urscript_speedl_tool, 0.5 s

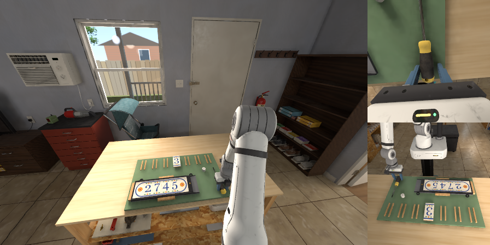R 240 721 470, 0 100 -1, 99 0 11, 45. Camera 749, 0 48 88, 100 0 0

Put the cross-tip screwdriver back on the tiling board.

speedl(in_tool([-0.001, -0.001, -0.124, 0.00, 0.00, 0.00]), a=5)
rq_move(120)
